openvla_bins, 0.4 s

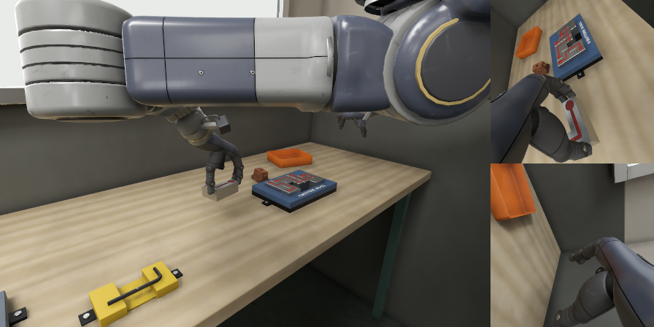R 429 -137 1094, 29 55 78, -68 -46 57, 86, tips 15 -5 125, 23 94 128, 6 98 125, -10 40 66, -22 39 59. L -53 50 672, -2 95 32, -65 23 -72, 71, tips 15 -5 125, 23 -91 125, 6 -91 125, -10 -43 56, -22 -42 51. Base. Camera 377, 2 -95 -32

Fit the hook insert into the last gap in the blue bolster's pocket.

128 128 128 128 128 128 229 128 128 128 128 128 128 128 128 128 128 128 128 128 128 128 185 113 166 128 131 130 149 127 128 128 128 128 128 128 128 128 128 128 128 128 128 128 128 128 128
